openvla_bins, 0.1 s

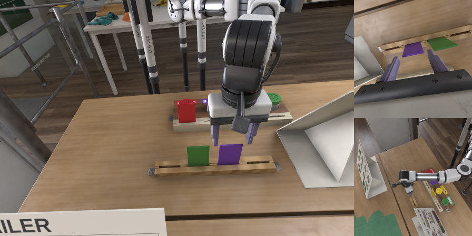R 129 49 443, 9 72 69, -100 7 6, 67. Base. Camera 478, -9 -72 -68

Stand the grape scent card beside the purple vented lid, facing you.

129 133 132 128 128 128 155 128 128 128
